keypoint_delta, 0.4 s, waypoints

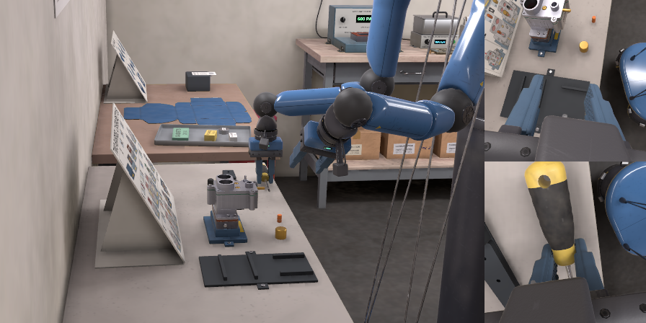R 82 719 2149, 1 100 -1, 99 -1 10, 24. L 150 491 1580, -32 71 63, 95 26 18, 50. Base. Camera 746, 1 30 96, 100 -2 0

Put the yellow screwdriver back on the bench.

R501514501520500504473501499 L500500500 B500500500
